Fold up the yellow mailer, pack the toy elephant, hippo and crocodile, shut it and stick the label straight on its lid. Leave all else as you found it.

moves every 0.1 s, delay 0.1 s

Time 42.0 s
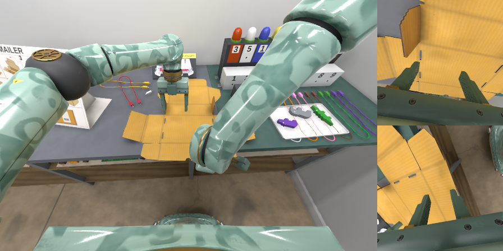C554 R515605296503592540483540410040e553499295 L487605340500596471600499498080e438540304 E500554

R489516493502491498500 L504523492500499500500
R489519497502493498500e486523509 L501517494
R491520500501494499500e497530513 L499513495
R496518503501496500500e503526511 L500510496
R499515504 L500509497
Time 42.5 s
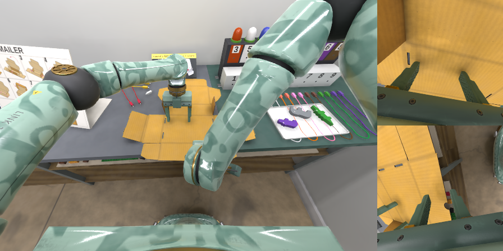C554 R510614294500590543499543410040e546509299 L489616336500595469600500500080e439546304 E500554

R500509502500500500500 L500508497
hold
R500500501
hold
hold
hold
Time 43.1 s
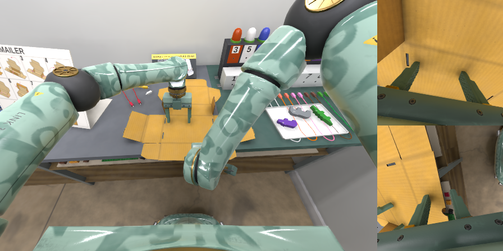C554 R510618295500590544500544410040e546515301 L489617336500595470600500500080e439547304 E500554

hold
R500500501
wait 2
R500499507
R500499512
R500496510
R499491506
R499486506501500500500
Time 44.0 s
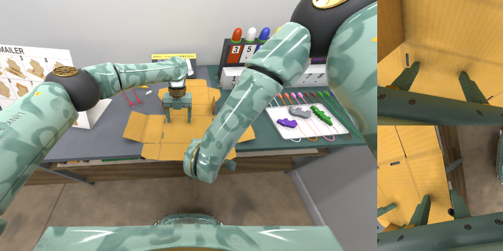C554 R510617299500590544500544410040e548513301 L489617336500595470600500500080e439547304 E500554

R499482508
R499481511
R499481514502500500500
R499483517
R499485520502500502500
